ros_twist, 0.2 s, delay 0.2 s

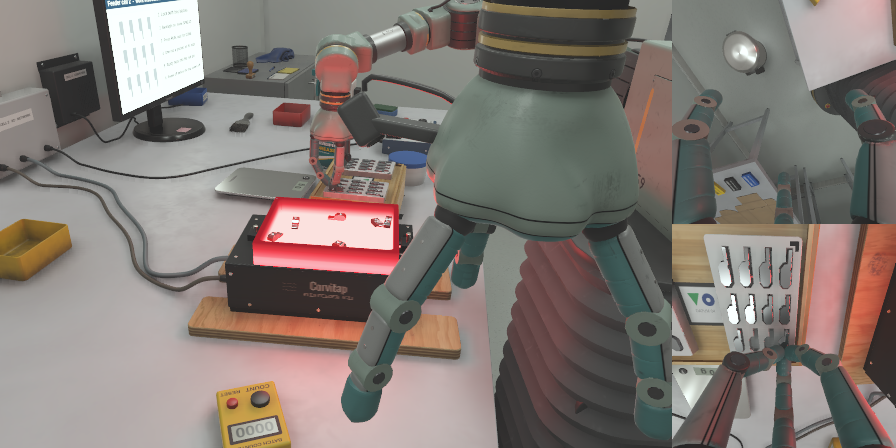R 528 -385 115, 2 1 -100, 61 79 2, 0, tips 0 -8 146, 7 5 147, -5 3 147. L 398 390 326, 0 0 -100, 0 -100 0, 142, tips 0 82 147, 71 -41 147, -71 -41 147. Base. Camera 477 626 517, 4 -89 -45, -100 -5 2

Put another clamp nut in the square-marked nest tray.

right_twist: {linear: {x: 0.000, y: -0.002, z: 0.026}, angular: {x: 0.00, y: 0.00, z: 0.00}}
right_gripper: {position: 0.000}
right_thumb: {thumb_x: 0.000, thumb_y: 0.000, thumb_z: 0.000}
right_index: {index_x: 0.000, index_y: 0.000, index_z: 0.000}
right_middle: {middle_x: 0.000, middle_y: 0.000, middle_z: 0.000}
left_twist: {linear: {x: 0.002, y: 0.000, z: -0.001}, angular: {x: 0.00, y: 0.00, z: 0.00}}
left_gripper: {position: 0.142}
left_thumb: {thumb_x: 0.000, thumb_y: 0.000, thumb_z: 0.000}
left_index: {index_x: 0.000, index_y: 0.000, index_z: 0.000}
left_middle: {middle_x: 0.000, middle_y: 0.000, middle_z: 0.000}
cmd_vel: {linear: {x: 0.000, y: 0.000}, angular: {z: 0.00}}
